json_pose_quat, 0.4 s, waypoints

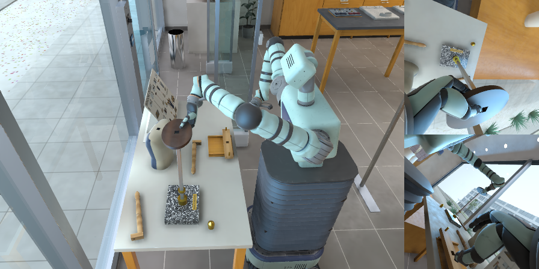R 230 -300 132, 41 50 -77, 49 59 64, 54, tips 13 6 104, 17 72 105, 4 72 105. L 573 140 441, 53 84 0, 0 -1 100, 7, tips 13 -29 104, 17 -48 105, 4 -49 104. Base. Camera 522 1017 1142, -2 -77 -64, -100 4 -1
{"right": {"position": [0.230, -0.300, 0.132], "rotation": [0.113, 0.320, 0.884, 0.322], "gripper": 0.054, "thumb": [0.013, 0.006, 0.104], "index": [0.017, 0.072, 0.105], "middle": [0.004, 0.072, 0.105]}, "left": {"position": [0.573, 0.140, 0.441], "rotation": [0.195, 0.198, 0.677, 0.681], "gripper": 0.007, "thumb": [0.013, -0.029, 0.104], "index": [0.017, -0.048, 0.105], "middle": [0.004, -0.049, 0.104]}, "base": [0.000, 0.000, 0.000]}

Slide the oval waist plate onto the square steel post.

{"right": {"position": [0.231, -0.300, 0.132], "rotation": [0.115, 0.322, 0.883, 0.321]}, "left": {"position": [0.574, 0.141, 0.282], "rotation": [0.200, 0.175, 0.656, 0.706], "gripper": 0.000, "thumb": [0.014, -0.045, 0.098], "index": [0.017, -0.036, 0.100], "middle": [0.003, -0.044, 0.102]}}
